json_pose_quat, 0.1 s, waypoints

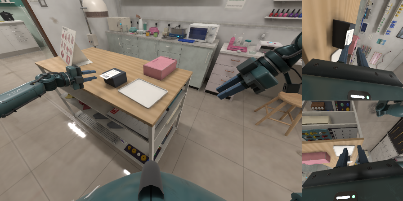R 416 -247 1025, 19 54 -82, -95 32 0, 29. L 678 331 955, 79 -57 -24, 18 -15 97, 25. Base. Head 0 41. Camera 113 0 1252, 75 0 -66, 0 -100 0
{"right": {"position": [0.416, -0.247, 1.025], "rotation": [0.246, -0.557, 0.774, 0.174], "gripper": 0.029}, "left": {"position": [0.678, 0.331, 0.955], "rotation": [0.548, 0.704, 0.352, 0.284], "gripper": 0.025}, "base": [0.000, 0.000, 0.000], "head": [-0.001, 0.719]}

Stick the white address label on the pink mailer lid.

{"right": {"position": [0.417, -0.247, 1.025], "rotation": [0.247, -0.559, 0.772, 0.175]}, "left": {"position": [0.703, 0.314, 0.926], "rotation": [0.546, 0.702, 0.356, 0.287], "gripper": 0.022}, "head": [-0.003, 0.719]}
